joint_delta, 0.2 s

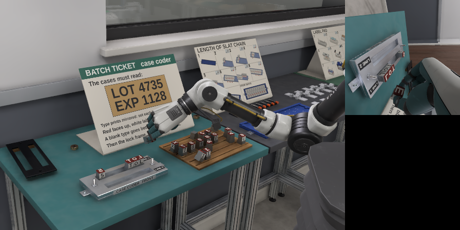R joints 14 26 100 43 -63 -74, 565 -334 101, 60 -29 -75, 44 90 0, 6, tips 15 32 124, 16 61 125, 7 45 63, -10 42 56, -22 42 51. Torso joints 447. Base. Camera 335 744 637, 14 -91 -38, -98 -17 5

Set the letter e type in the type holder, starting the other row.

R523432493328465669494t502519494i503482493m500500500r500500501l500500500 B500500500
